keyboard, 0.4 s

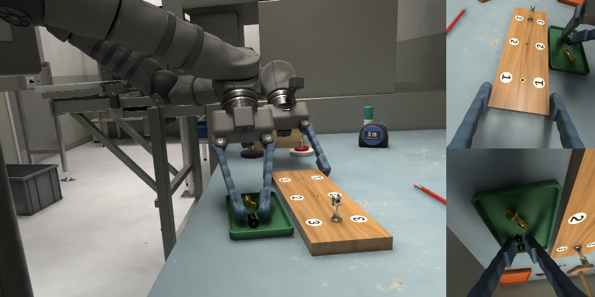R 29 204 483, 3 81 -58, 100 0 5, 15. L 133 207 667, 2 71 -71, -100 0 -4, 101. Camera 1009, -2 22 98, 100 7 0

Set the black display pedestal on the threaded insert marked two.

R> f2 x6 L> x10
